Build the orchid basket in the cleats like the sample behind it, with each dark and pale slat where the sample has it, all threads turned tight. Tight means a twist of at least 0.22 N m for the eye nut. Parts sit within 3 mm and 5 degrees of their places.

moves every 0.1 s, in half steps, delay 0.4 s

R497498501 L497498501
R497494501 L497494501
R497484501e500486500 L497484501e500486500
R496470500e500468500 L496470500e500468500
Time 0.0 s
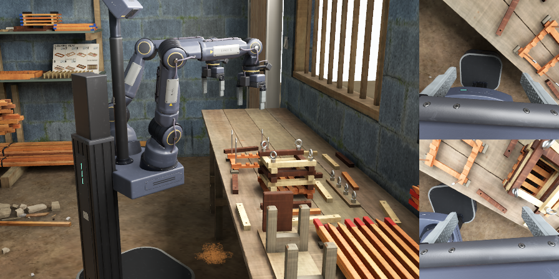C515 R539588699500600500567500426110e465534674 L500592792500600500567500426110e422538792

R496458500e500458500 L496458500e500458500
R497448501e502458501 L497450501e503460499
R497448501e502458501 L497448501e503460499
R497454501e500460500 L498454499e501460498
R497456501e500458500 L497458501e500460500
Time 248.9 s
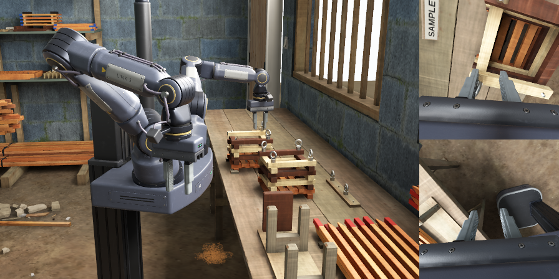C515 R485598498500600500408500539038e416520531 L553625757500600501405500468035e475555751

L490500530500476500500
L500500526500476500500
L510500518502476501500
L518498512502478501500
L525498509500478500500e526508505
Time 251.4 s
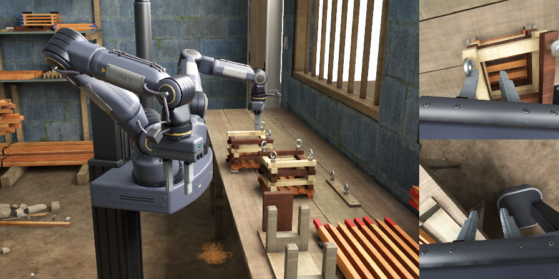C515 R485598498500600500408500539038e416520531 L551625757500600500485500401034e476549749

L536500507501478498500
L539500499501478498500
L536498492500478500500
L528498487500478500500
L519498481501478498500e514502500
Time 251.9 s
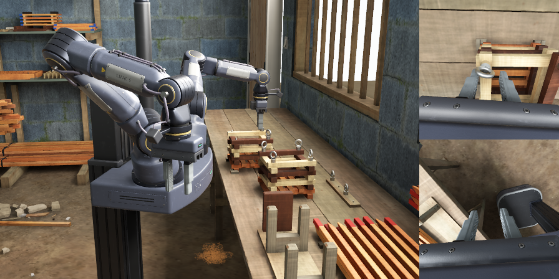C515 R485598498501600500408500539038e416520531 L556626762499600500507500400034e482550749

L511498476501478498500
L503500473498478499500
L493500474498476499500
L481498478500476500500
L475498484500478500500
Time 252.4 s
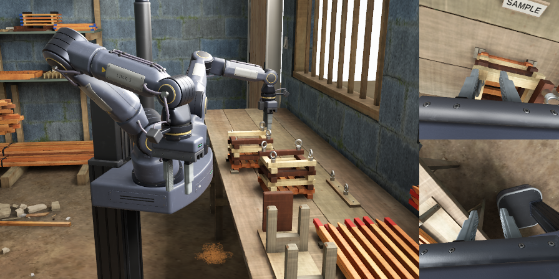C515 R485598498500600500408500539038e416520531 L564626760500600500528500404035e488550749

L472498489500478500500
L472498499500476500500
L477500506500476500500e482494498
L480500516499476502500e486500500
L486500522499478502500
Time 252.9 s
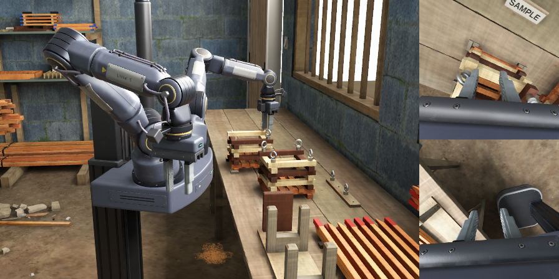C515 R485598498500600500408500539038e416520531 L561626754500600500548500412034e485546748

L494500527500478500500
L504500531500476500500
L514500530500476500500
L524498530502478501500
L529498526502478501500
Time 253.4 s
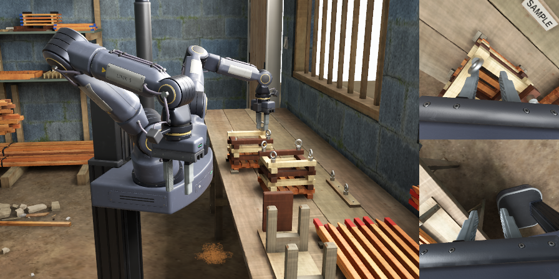C515 R485598498500600500408500539038e416520531 L556626758500600500566500425034e482545747

L530500517501478498500
L526500507501478498500e522514502
L525498497500476500500e522512502
L522498488500478500500
L519498481501478498500
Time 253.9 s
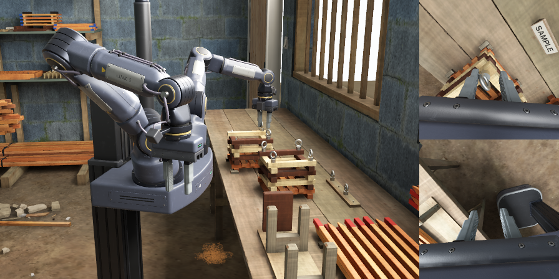C515 R485598498500600500408500539038e416520531 L561626765499600500581500442035e488547748

L509500475501478498500
L499498473500478500500
L492498471500476500500
L487498472498476499500
L480498483500476500500
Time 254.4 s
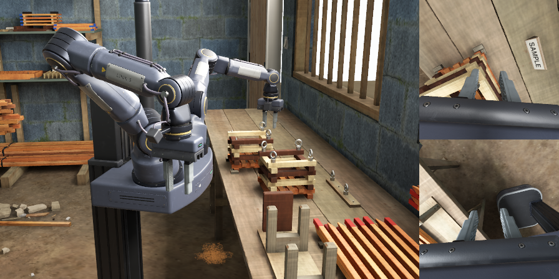C515 R485598498500600500408500539038e416520531 L567626764500600500592500460035e493547747

L477500492500478500500e483490496
L474500500499478502500e479494499
L473500509499476502500
L476498518500476500500
L482498529500476500500
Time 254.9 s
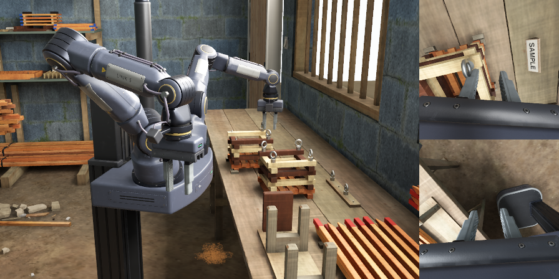C515 R485598498500600500408500539038e416520531 L564626758500600501598500482034e490543746

L490500534500478500500
L494500539500478500500
L501500539500478500500
L504500527500480500500
L498498503502488501500
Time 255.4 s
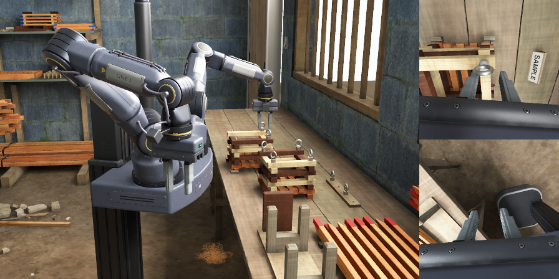C515 R485598498500600500408500539038e416520531 L559626761500600500600500504034e487542745

L489498484e488492497
L487498475500500500500
L494498477
hold
hold
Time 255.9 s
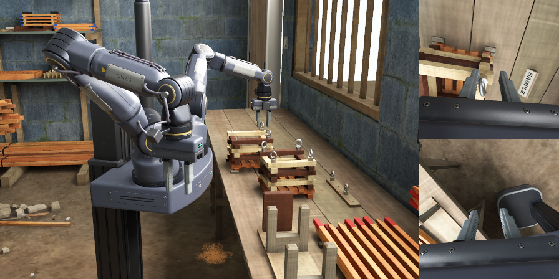C515 R485598498500600500408500539038e416520531 L558626767499600500598501520034e487542745

L498500499
hold
L498500499500500500466
hold
L500498500
hold
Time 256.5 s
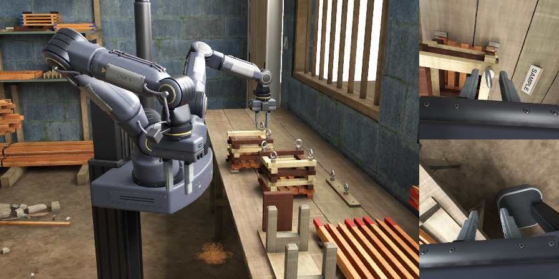C515 R485598498500600500408500539038e416520531 L557626764500600500598500520034e486541745

hold
hold
hold
hold
L498500499500508500500
L500498500500544500500
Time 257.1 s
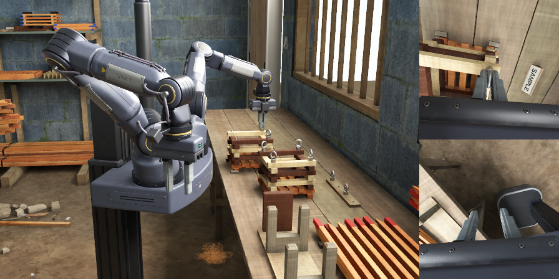C515 R485598498500600500408500539038e416520531 L557626764500600500598500519007e486541745

L500498500500580500500e491518511
L500498500500592500500
L500498500500594500500e491522511
L500498500500594500500
L500498500500596500500e491524511
L500498500500596500500
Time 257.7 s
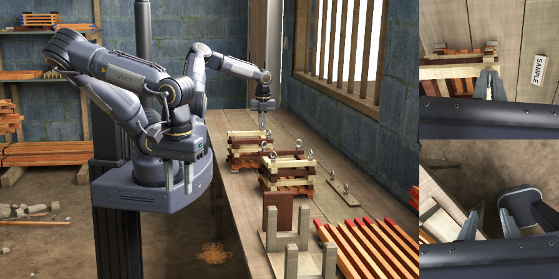C515 R485598498500600500408500539038e416520531 L557626764500600500598500479006e485543746

L501498498500596500500
L501498498500594500500e495522508
L500498500500592500500
L498498499500580500500
L498498499500564500500e494514506
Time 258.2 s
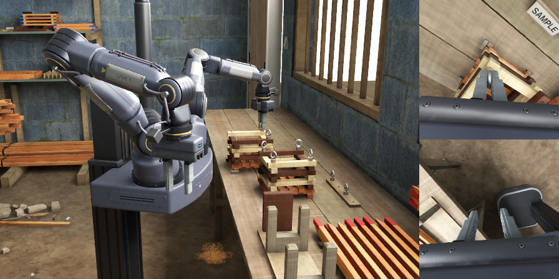C515 R485598498500600500408500539038e416520531 L557626764500600500544500410006e483549749

L498498499500550500500
L498498499500534500500
L498498499500518500500
hold
hold
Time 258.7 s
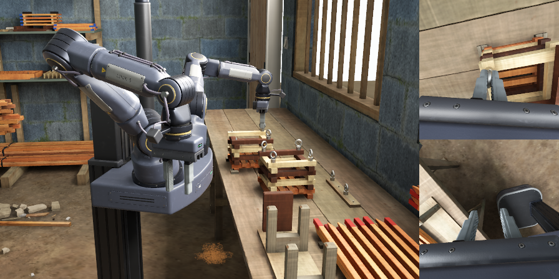C515 R485598498500600500408500539038e416520531 L557626764500600500473500404006e482554751

hold
L498498499500506500500
L498498499500518500500
L498498499500530500500
L498498499500524500500
hold
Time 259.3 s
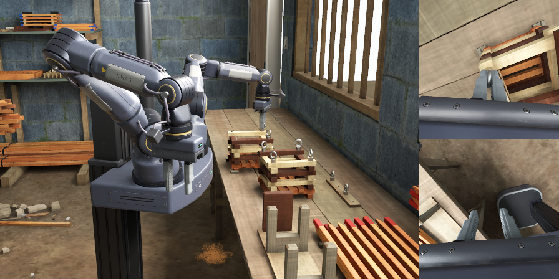C515 R485598498500600500408500539038e416520531 L557626764500600500462500407007e482554751

hold
hold
hold
hold
L498498499
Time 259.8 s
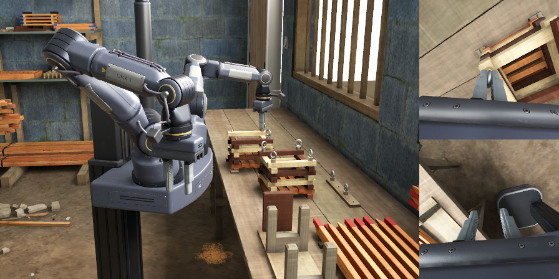C515 R485598498500600500408500539038e416520531 L557626764500600500449500414007e481554751

hold
hold
L498498499500502500529
hold
hold
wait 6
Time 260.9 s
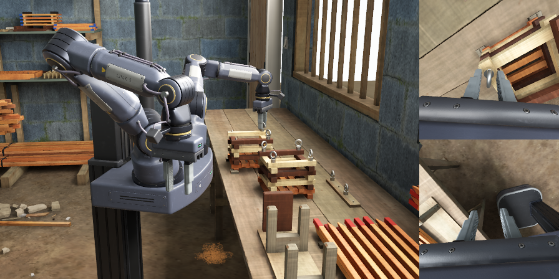C515 R485598498500600500408500539038e416520531 L557626764500600500449500414036e481554751

hold
L499474497e497494498
L502448494500502500500
L512436477500506500500
L527442455500510500500
L542464432500516500500
L551484414500520500500e548498495
L555496407500522500500e554508497
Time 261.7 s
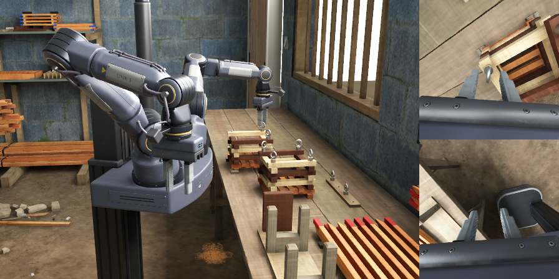C515 R485598498500600500408500539038e416520531 L558619763500600500448500415036e482550749

L556498405500522500500e561508494
L554500409500522500500
L556500410498522499500
L554498409498522499500
L555498407500522500500e576514478
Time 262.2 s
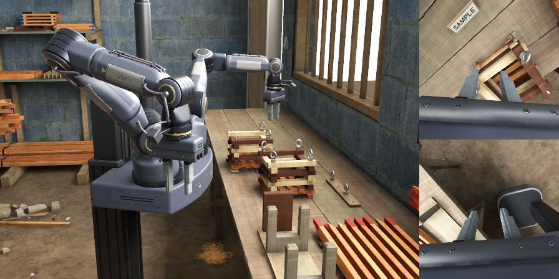C515 R485598498500600500408500539038e416520531 L571612742500600500434500425036e495548747

L555498407500522500500e578520474
L557498408500522500500e578518467
L557498408498522499500e578516460
L555500407498522499500e579520456
L553508411500520500500
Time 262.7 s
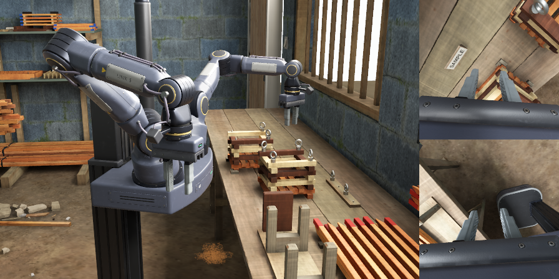C515 R485598498500600500408500539038e416520531 L587612716500600500420500441036e515551742

L552518412500520500500
L549536417501520498500
L543554426499518497500
L542562427498518499500e557552449
L544566428500518500500
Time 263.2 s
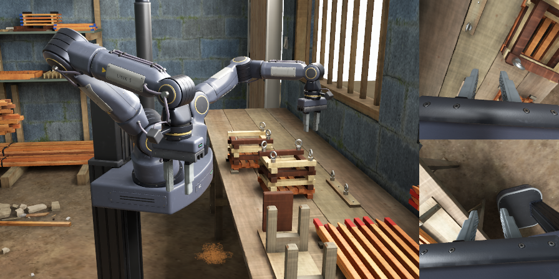C515 R485598498500600500408500539038e416520531 L603614691499600500409499458036e537557729

L543566430501516498500
L542562432499516497500
L539560432498516499500
L535556439498514499500
L527544455501512498500e521538449
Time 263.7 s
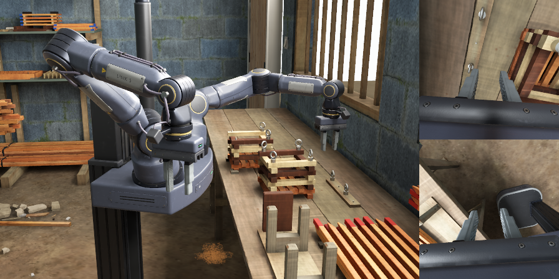C515 R485598498500600500408500539038e416520531 L616630671499600500403499475036e553569713

L521530468501508498500
L510514485
L500504496498502499500
hold
hold
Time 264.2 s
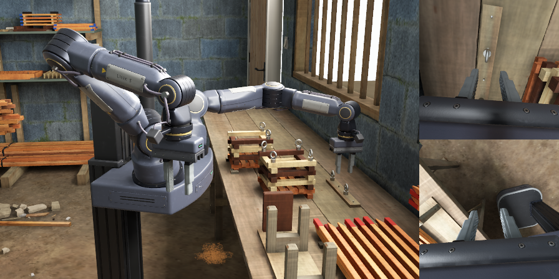C515 R485598498500600500408500539038e416520531 L625645655499600501401499488036e561579697

hold
L499498502
L498506499
L499520494
L499534494
L499546497
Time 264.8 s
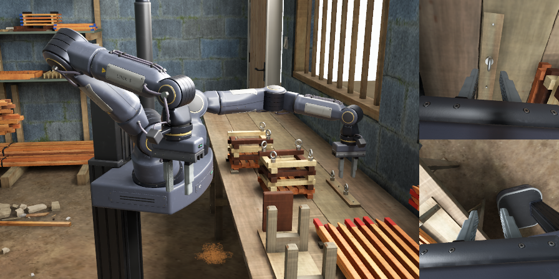C515 R485598498500600500408500539038e416520531 L626646653500600500401500489036e561579697

L498548499
L500538500
L499522502
hold
hold
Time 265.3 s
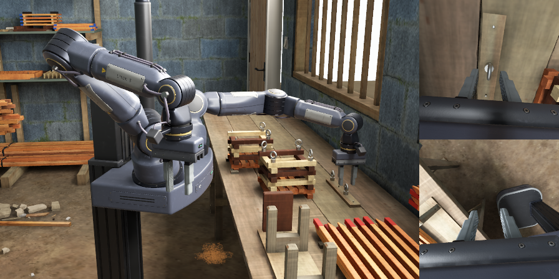C515 R485598498500600500408500539038e416520531 L626656652500600500401500489036e562584695

hold
L499500502500500500465
hold
L498498499
hold
hold
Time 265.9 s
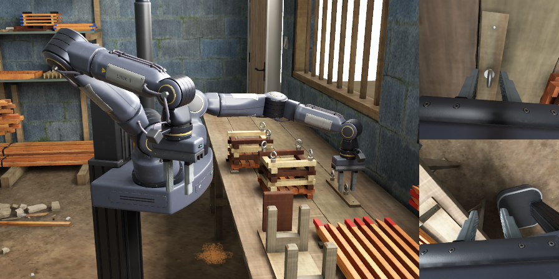C515 R485598498500600500408500539038e416520531 L626659652500600500401500489036e562586694

hold
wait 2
L499474502e497494505
L495448504500498500500
L486428510500494500500
L474418519500490500500
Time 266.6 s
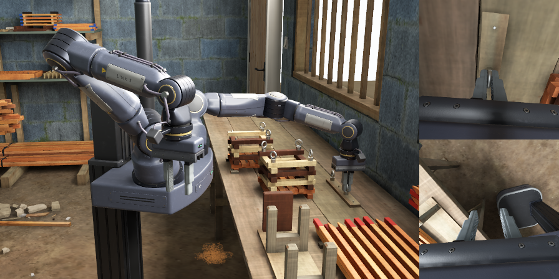C515 R485598498500600500408500539038e416520531 L626659652500600500401500489006e562586694

L459416531500482500500e475450557
L445420541500476500500e469454566
L440426545499474502500
L439424546499472502500
L440428545499472502500
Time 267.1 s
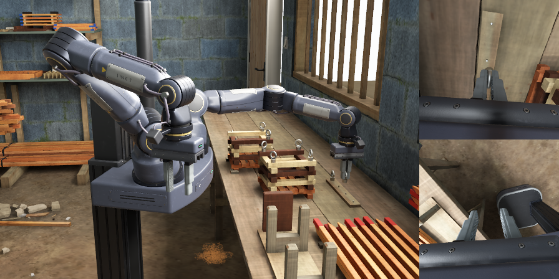C515 R485598498500600500408500539038e416520531 L623642655500600500401500483006e559575703

L437424545500472500500e452448552
L436428547501472503500e447452549
L435432549499472502500e442448546
L430448553499468502500e432452549
L423468557500464500500e423460553
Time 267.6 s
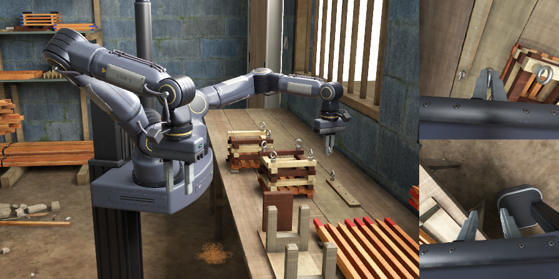C515 R485598498500600500408500539038e416520531 L607622667501600500409501459006e546560720

L418486561500462500500e416468553
L417494563499462502500
L417500563499462502500
L415504562499462502500e400470533
L414510563500462500500e398478529
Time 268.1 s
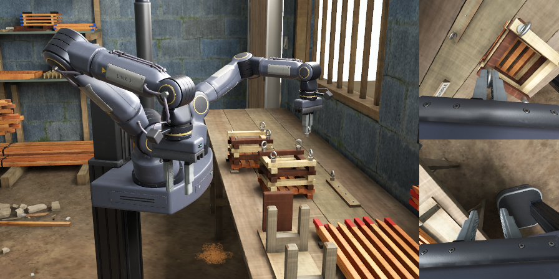C515 R485598498500600500408500539038e416520531 L587609681501600500426501433006e526548734

L417514563502464501500e398478522
L418516561499464502500e397480512
L418518561499462502500e393486507
L418518561500462500500e394494503
L417518563502462501500e394498498
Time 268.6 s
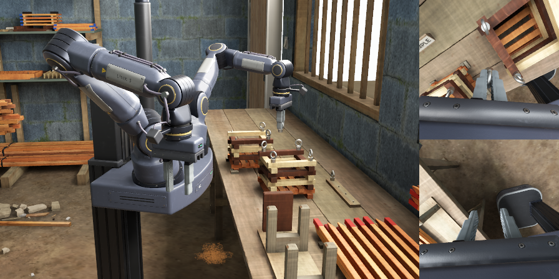C515 R485598498500600500408500539038e416520531 L564610698501600500454500411006e498540743

L421518559502464501500
L429516551500468500500
L445512541500476500500e429514492
L462508530499482502500e449546512
L480504516e475546517
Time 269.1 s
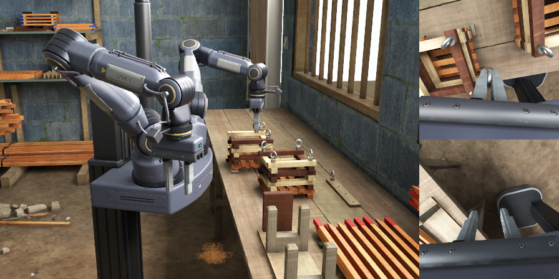C515 R485598498500600500408500539038e416520531 L542615714500600500488500401006e469538743

Le492520509
L500500500502500501500
hold
L497500501
L490504505e486532510
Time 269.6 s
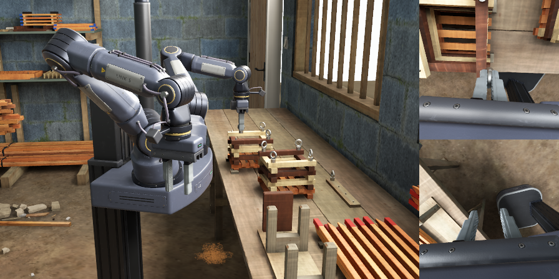C515 R484598498500600500408500539038e416520531 L531617722500600499505499400006e457546744

L481508511e475566520
L479514515e473578520
L480520513e476572515
L488520507e487544508
L495516504e495520504
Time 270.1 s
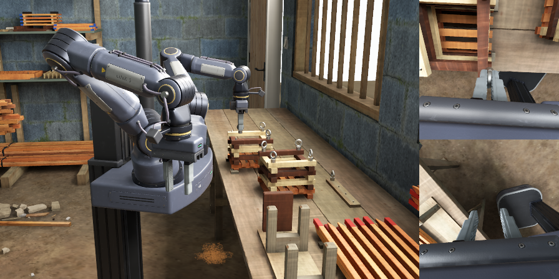C515 R485598498500600500408500539038e416520531 L529618723500600500505500400006e454553746

L497512501
L498510499
L501510498
L502512501
hold
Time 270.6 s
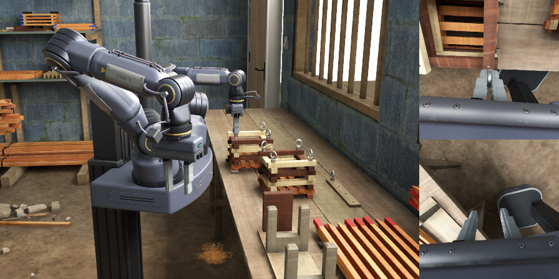C515 R485598498501600500408500539038e416520531 L526623725500600500505500400006e451563748

L502512501498506499500
L502512501500546500500
L503512499500588500500e503530507
L501512498499608502500e502536508
L501512498497612501500e503538507
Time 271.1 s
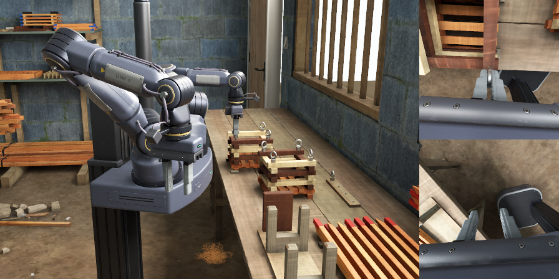C515 R484598498501600500408500539038e416520531 L526624725500600500504500400006e451564748

L498506499500614500500e500530504
L498504499500612500500
L498504499500610500500e501526503
L498504499500604500500
L498504499499566502500
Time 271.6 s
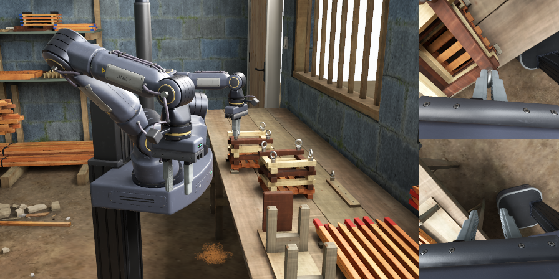C515 R485598498501600500408500539038e416520531 L526625725500600500427500431006e452571749

L498504499499526502500
hold
hold
L500500500500500500500
hold
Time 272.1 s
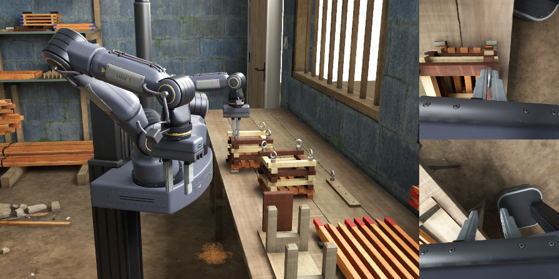C515 R485598498501600500408500539038e416520531 L526625725500600500400500504006e452575750

hold
hold
L500500500500500500528
hold
hold
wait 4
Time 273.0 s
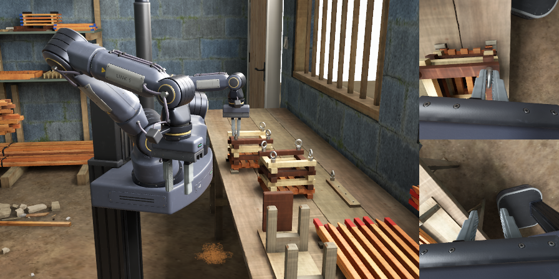C515 R485598498501600500408500539038e416520531 L526625725500600500400500506023e452575750

L493500488500492500500
L484500473500482500500
L481498471500478500500
L479498477500476500500
L478500486499476502500e482506495
L477500492499478502500e481530497
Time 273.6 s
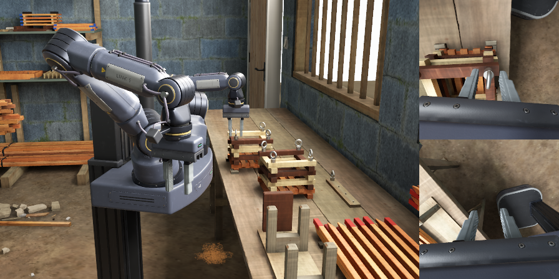C515 R485598498500600500408500539038e416520531 L525625724500600500400500501034e451574750

L476500504500478500500e482554495
L480500513500478500500e484566495
L484502521500476500500e488558492
L489502524500476500500e491544492
L494500527499476502500e496530495
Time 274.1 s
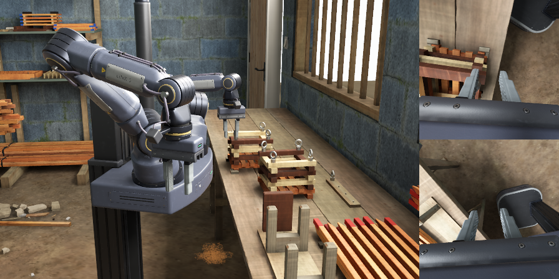C515 R485598498500600500408500539038e416520531 L519625719500600500402500480035e447579748

L503500525500476500500e504514498
L514500519502478501500e508496505
L520500513502478501500e513478509
L526500507500476500500e515462510
L529500500500476500500e518464512
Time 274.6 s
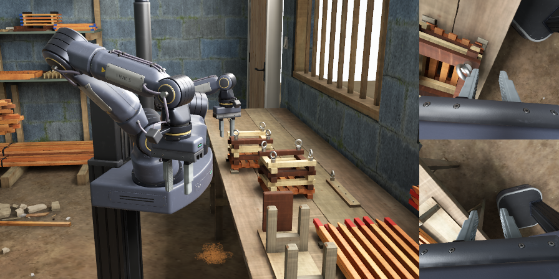C515 R484598498501600500408500539038e416520531 L516625725500600499409500458034e445590746

L529498488500478500500
L529500478501478498500
L526500471501478498500
L521500468498478499500
L513500468500478500500
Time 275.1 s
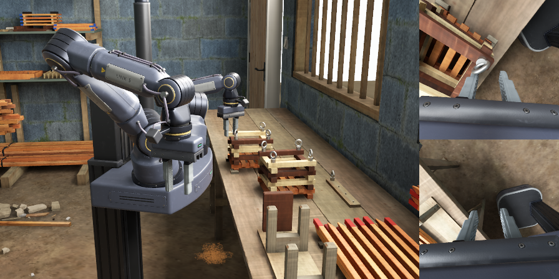C515 R484598498501600500408501539038e416520531 L522625727499600500420499439034e450583749

L501500472500478500500
L492500476500478500500
L486500477498478499500e494502498
L478498486498476499500e483506494
L473498497500476500500
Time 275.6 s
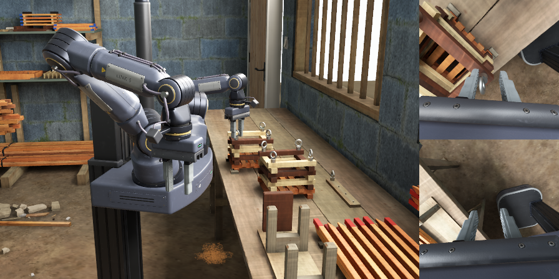C515 R485598498500600500408500539038e416520531 L527625719500600501435500424035e458580752

L472500506499478502500
L474500511499478502500
L479500517500476500500
L487500520500476500500
L498500522500478500500
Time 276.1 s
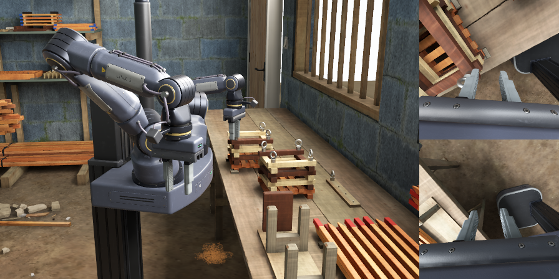C515 R485598498500600500408500539038e416520531 L523625716500600500453500412035e453580750

L506500523500476500500
L515500521502476501500
L523500520502478501500e522500510
L531500511500478500500e530502512
L536500504500476500500
